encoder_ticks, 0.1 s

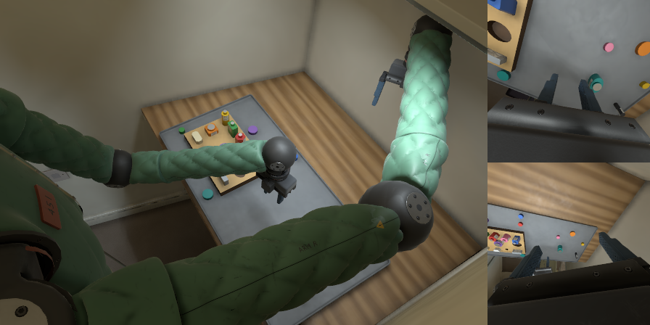R joints 73 15 -66 53 67 -110 13, 974 -128 367, -24 -12 -96, 35 -93 3, 110. L joints 21 9 -42 103 21 -113 55, 628 -36 145, 0 1 -100, 15 -99 -1, 41. Torso joints 940. Camera 233 -410 1085, 35 46 -82, 79 -61 -1
2877,2217,1293,2649,2808,799,2200,110,2287,2148,1572,3224,2292,767,2679,41,940

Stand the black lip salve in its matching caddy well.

2878,2217,1293,2650,2809,798,2200,110,2293,2113,1527,3210,2283,772,2679,41,939
